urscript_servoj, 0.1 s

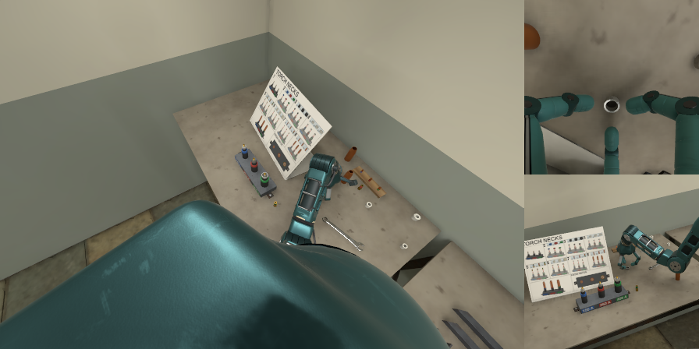R joints -27 18 102 -21 -86 -152, 491 167 21, 0 -1 -100, -99 11 0, 43, tips 0 -33 140, 24 14 137, -25 14 137. Torso joints 679. Base. Camera 74 53 709, 34 40 -85, 76 -65 0
servoj([-0.4781, 0.3156, 1.7855, -0.3708, -1.4970, -2.6446])
rq_move(181)
set_thumb([0.000, -0.033, 0.140])
set_index([0.024, 0.014, 0.137])
set_middle([-0.025, 0.014, 0.137])
set_torso([0.679])
set_base([0.000, 0.000, 0.0000])

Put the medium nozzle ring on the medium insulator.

servoj([-0.4780, 0.3120, 1.7786, -0.3708, -1.4871, -2.6410])
rq_move(191)
set_thumb([0.000, -0.029, 0.139])
set_index([0.023, 0.013, 0.137])
set_middle([-0.022, 0.013, 0.136])
set_base([0.000, 0.000, 0.0001])
